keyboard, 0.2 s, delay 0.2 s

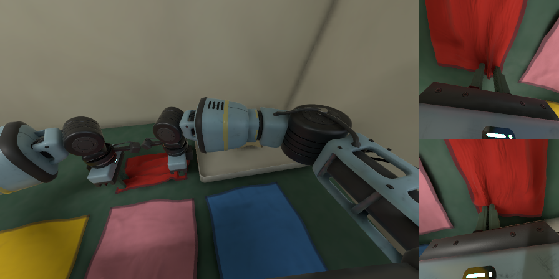R -99 433 275, -1 100 0, -16 0 99, 2. L -289 433 236, 0 100 0, 18 0 -98, 22. Base. Head -5 45. Camera 447, 0 71 71, 100 0 0

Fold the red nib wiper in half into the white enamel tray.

R> x2 L> x5
